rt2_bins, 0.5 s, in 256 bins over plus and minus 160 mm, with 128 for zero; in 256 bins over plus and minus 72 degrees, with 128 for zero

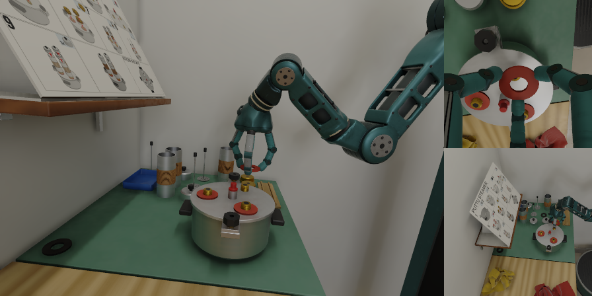R 513 4 170, -1 -1 -100, -74 67 0, 45, tips 0 -31 152, 27 16 152, -26 15 152. Base. Camera 576 568 341, 2 -97 -22, -100 -4 7

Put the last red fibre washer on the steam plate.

0 134 135 119 128 127 134 202 128 128 128 128 128 128 128 128 128 128 128 128
